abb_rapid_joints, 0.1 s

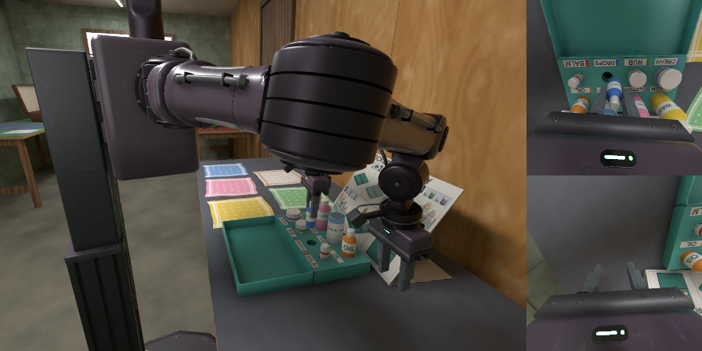R joints 90 81 -101 105 -75 -6 124, 430 -421 142, 10 -2 -99, 18 98 0, 45. L joints 95 -11 -109 70 -73 12 155, 455 -113 139, -1 1 -100, 29 96 0, 27. Torso joints 763. Base. Camera 2 -699 493, 42 85 -32, 90 -44 1
T_ROB_R: MoveAbsJ [90.0,80.8,-100.7,105.1,-74.6,-6.4,124.1], vmax, fine, tool0;
T_ROB_R: g_MoveTo 45.5;
T_ROB_L: MoveAbsJ [95.2,-10.7,-109.3,69.9,-72.7,11.8,154.8], vmax, fine, tool0;
T_ROB_L: g_MoveTo 26.9;
Set_torso [762.6];
Set_base [0.0,0.0,0.0];

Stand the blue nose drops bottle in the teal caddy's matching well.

T_ROB_R: MoveAbsJ [90.0,80.7,-100.7,105.1,-74.7,-6.4,124.3], vmax, fine, tool0;
T_ROB_L: MoveAbsJ [92.5,-14.4,-110.7,65.3,-71.3,10.9,154.2], vmax, fine, tool0;
T_ROB_L: g_MoveTo 24.3;
